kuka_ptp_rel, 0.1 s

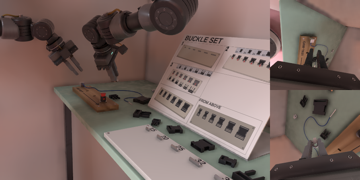R joints 23 32 -73 107 2 -81 -19, 445 -184 873, 51 -13 -85, -86 -4 -51, 20. L joints 9 7 -36 93 -29 -54 -65, 462 -11 875, 41 -45 -79, 58 -54 61, 14. Torso joints 930. Base. Camera -436 -539 1064, 93 28 -25, 30 -95 4

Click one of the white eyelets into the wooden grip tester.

R: PTP_REL {A1 -2.98, A2 -0.26, A3 3.78, A4 0.64, A5 -0.54, A6 2.10, A7 0.74}
R: GRIP(0.0)
L: PTP_REL {A1 0.05, A2 -0.03, A3 0.02, A4 -0.11, A5 -0.03, A6 0.03, A7 0.01}
